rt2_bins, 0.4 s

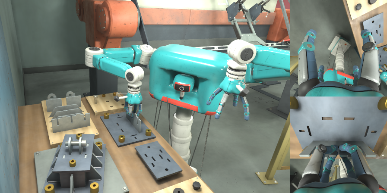R 370 -142 46, -1 0 -100, -97 -22 1, 10, tips 0 -11 122, 11 0 123, 0 12 123, -12 0 123. L 419 287 242, 0 0 -100, 98 -22 0, 126, tips 0 73 123, 73 0 123, 0 -73 123, -73 0 123. Base. Camera 1209 378 616, -79 -43 -43, -51 86 7

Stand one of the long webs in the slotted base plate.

0 128 128 128 128 128 128 197 128 121 129 135 128 128 128 136 128 120 128 128 128 128 128 128 128 128 0 128 128 128 128 128 128 128 128 128 128 128 128 128 128 128
